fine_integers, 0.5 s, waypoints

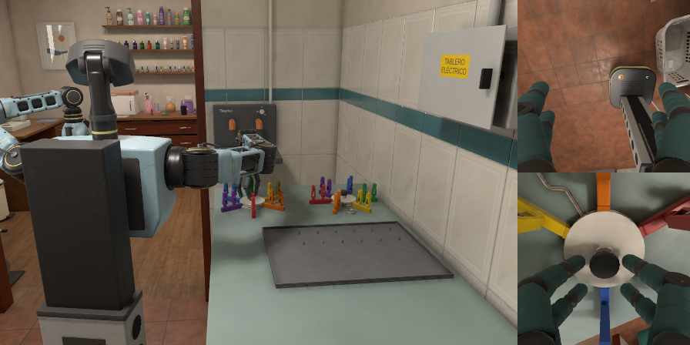R 606 -291 49, 0 -1 -100, -93 37 0, 38, tips 18 -27 131, 19 27 131, -19 27 131, -19 -27 131. L 407 284 225, 0 0 -100, 0 -100 0, 112, tips 19 66 131, 19 -66 131, -19 -66 131, -19 66 131. Base. Camera -914 -487 582, 95 10 -28, 10 -100 -1
60557,-29089,4887,17558,-26009,111,3798,1829,-2705,13109,1857,2713,13079,-1857,2720,13085,-1857,-2707,13090,40665,28394,22531,31397,4,-15,11170,1858,6611,13104,1857,-6609,13104,-1857,-6608,13104,-1857,6614,13101,0,0,0

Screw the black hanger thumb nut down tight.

58382,-29798,4871,29856,-9620,-74,3794,1830,-2698,13112,1857,2791,13152,-1857,2706,13093,-1857,-2706,13098,40665,28374,22528,31406,4,-20,11170,1858,6611,13104,1857,-6609,13104,-1857,-6608,13104,-1857,6615,13101,16,4,-1
